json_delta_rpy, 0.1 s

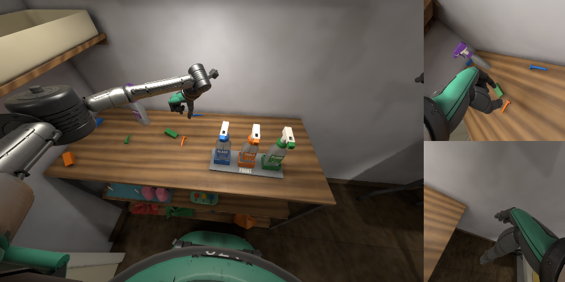R 490 -498 351, 0 0 -100, 99 -17 0, 96, tips 15 -12 123, 21 106 124, 4 106 125, -13 107 122, -28 104 102. L 585 180 141, -2 4 -100, -50 -86 -2, 18, tips 15 -24 125, 15 -70 125, 6 -44 74, -10 -40 66, -22 -39 60. Base. Camera 127 9 546, 62 8 -78, 11 -99 -1

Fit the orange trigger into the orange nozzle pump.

{"left": {"position": {"x": -4.0, "y": 5.4, "z": -20.2}, "rotation": {"roll": -0.4, "pitch": -0.4, "yaw": 5.7}}}
